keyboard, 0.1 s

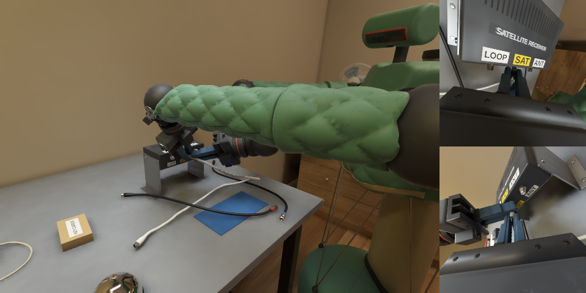R -64 256 667, -93 31 21, 37 80 48, 6. L -96 259 683, 19 84 51, 60 -51 61, 11. Camera 383, 1 32 95, 100 -2 0

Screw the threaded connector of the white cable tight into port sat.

R> x6 L> k7 j7 x11
